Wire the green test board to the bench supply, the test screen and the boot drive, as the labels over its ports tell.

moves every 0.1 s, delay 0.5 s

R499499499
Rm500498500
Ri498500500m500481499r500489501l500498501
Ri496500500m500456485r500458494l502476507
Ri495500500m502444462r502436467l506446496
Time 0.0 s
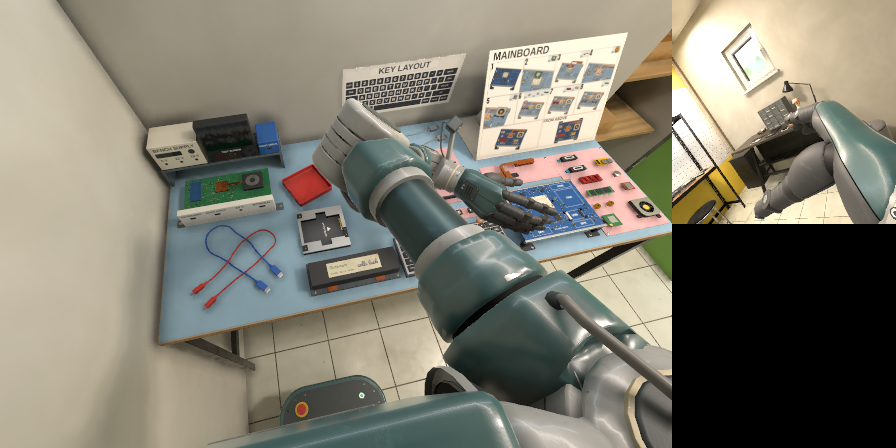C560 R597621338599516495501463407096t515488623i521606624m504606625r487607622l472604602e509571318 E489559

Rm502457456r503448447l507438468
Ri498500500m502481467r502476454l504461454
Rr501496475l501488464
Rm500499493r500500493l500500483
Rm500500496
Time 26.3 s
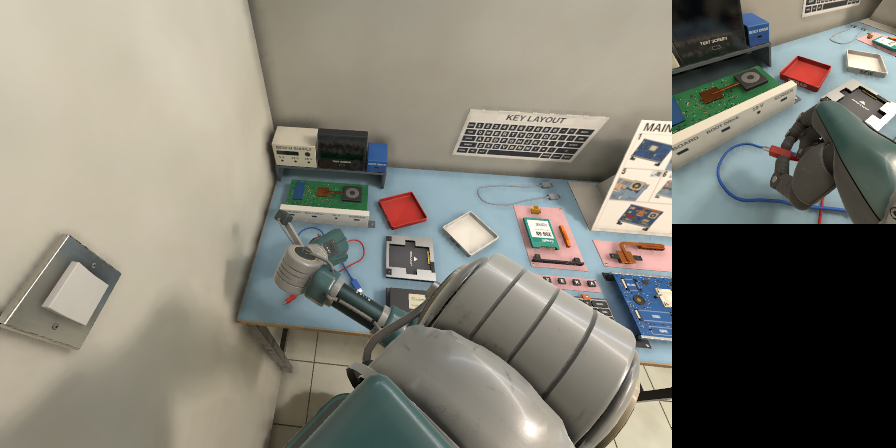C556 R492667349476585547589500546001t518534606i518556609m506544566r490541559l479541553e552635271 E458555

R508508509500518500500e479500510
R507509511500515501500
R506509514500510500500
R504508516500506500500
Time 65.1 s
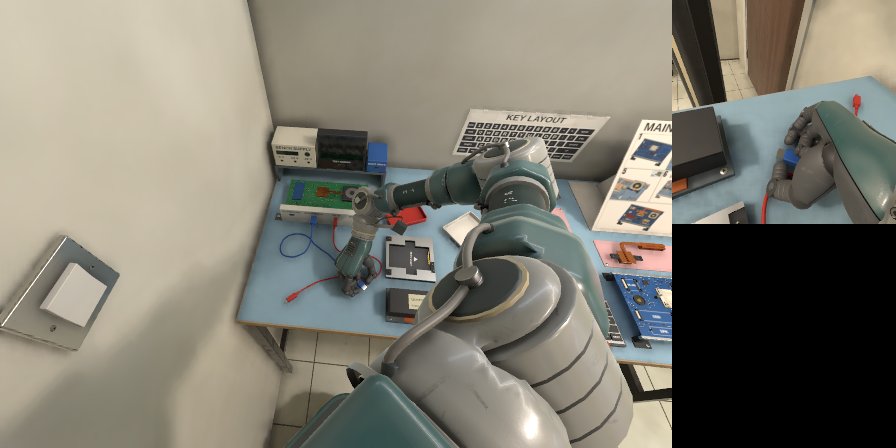C556 R519682324527589463427495432013t518527606i517567608m507543574r490540566l479539559e569585329 E458555

R497502503499500499500
R495501505498500499500
R494501506498500499500t496499500
R493501507498500498500t495499500
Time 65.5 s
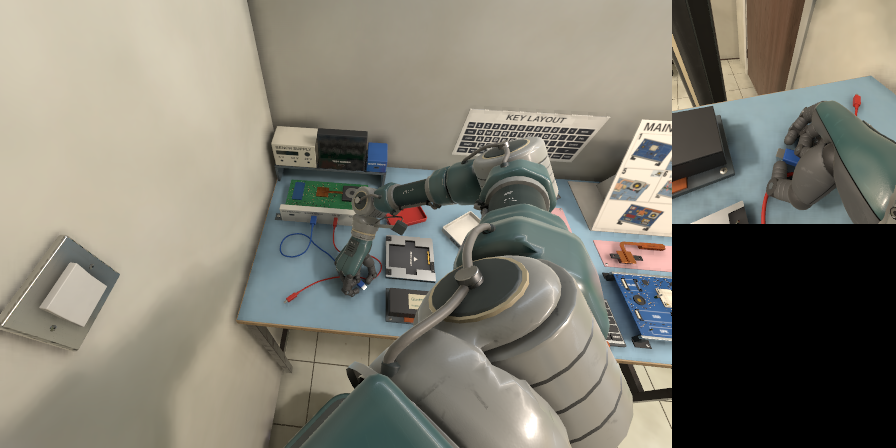C556 R519682324528589464427495432012t518528606i517567608m506543574r490540566l479539559e569585329 E458555

R494501506m501500501
R496501504t495499500
Rt494499500
R498501501m500501501
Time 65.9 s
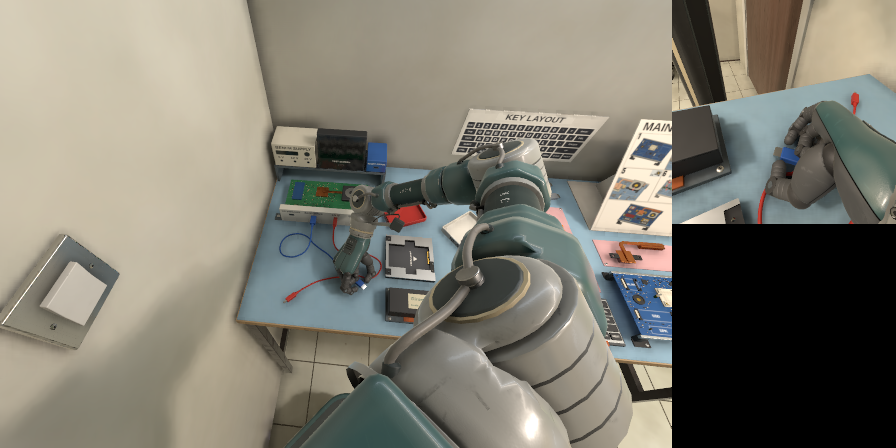C556 R517682326529588462426495432012t520528607i517567608m506543574r490540566l479539559e567586330 E458555

hold
Rt494500501
hold
Rt493500501
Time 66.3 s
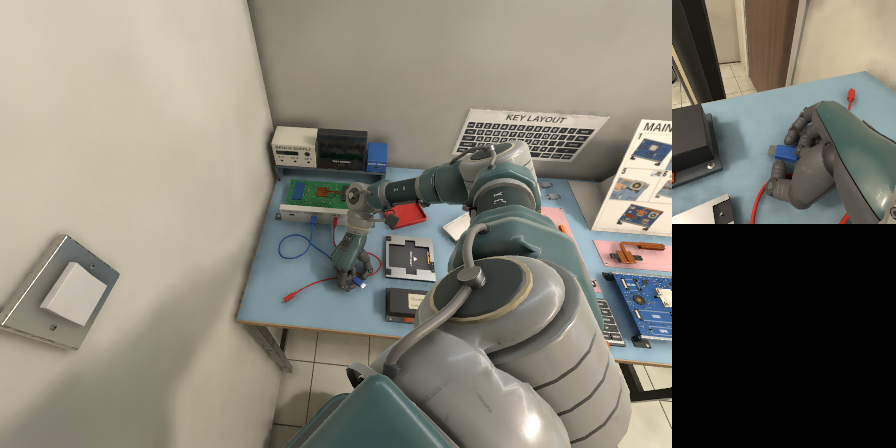C556 R516682328530587461426495433013t519527606i517567608m507543574r490540566l479539559e564587331 E458555

R498501501499499500500m499500500
R498501501499498500500
R496501502500496500500t493499500
R495502503500494500500
R494502503500493501500
R494501503500494501500
R495502502500496500500
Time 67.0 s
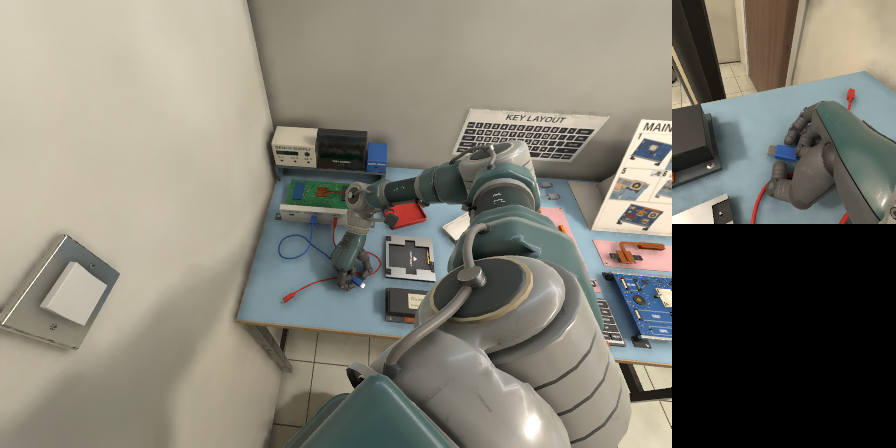C556 R516682328531587461426495433013t518528607i517567608m506544575r490540566l479539559e564588331 E458555

hold
hold
R496501501t497502501i500497500
R495501501t499501500i500497499m500500499
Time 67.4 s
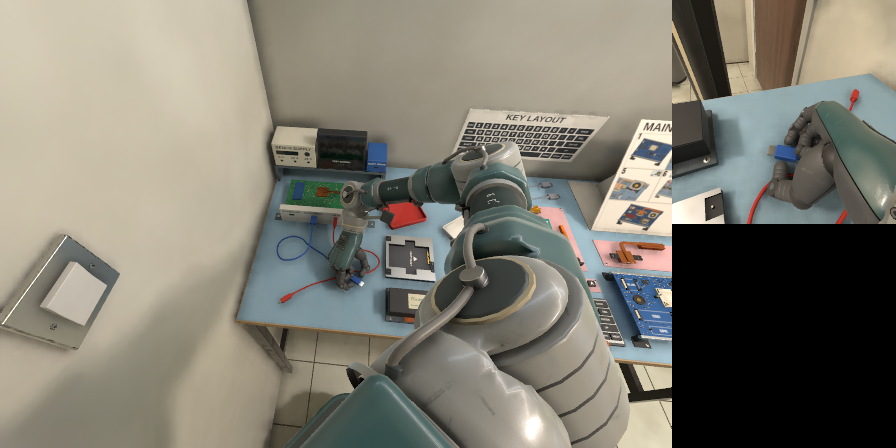C556 R515682329533587463432495427013t517528606i517567608m506544575r490540566l479539559e560589332 E458555

R496501501t500503499i501495498m501500497r500500498l500501498
Rt500506498i501493497r500500497l501500497
Rt499506498m500500497r500500497l501501497
Rt499506498m500500497r500500497l501501497
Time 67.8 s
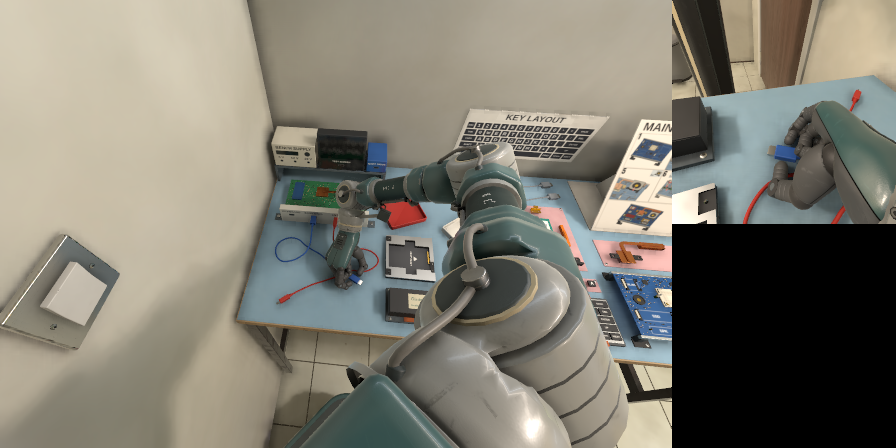C556 R514682330535587464433496426013t517528606i517567608m506544575r490540566l479539559e559589332 E458555

Rt499506498i500497499m500500497r500500497
R499499499m500500497l500500498
R499496499t499506499i501496499m500500497r500500497l500500498
R499491499t499506498m500500497l500500498
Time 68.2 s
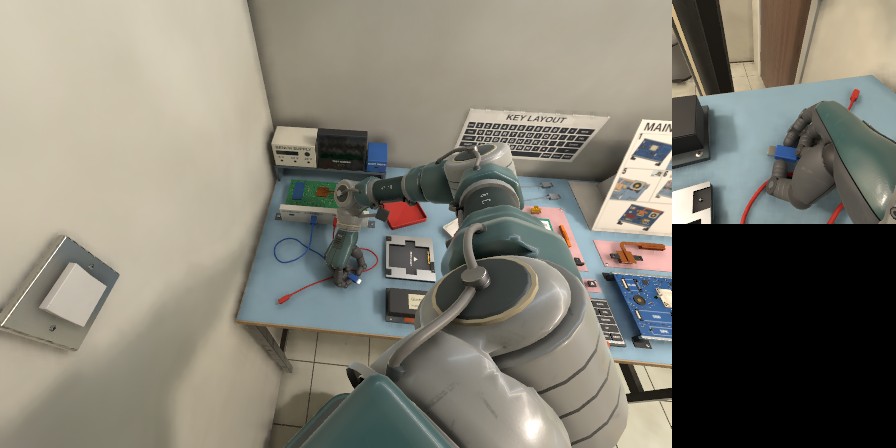C556 R513682330534587464434495425008t519530606i518560606m507544572r490540564l479539557e559589332 E458555

R500485499i501494498m500500497r500501497l500501498
R501481498m500500497l500501498
R501483498t500506498r500501498
R500487499
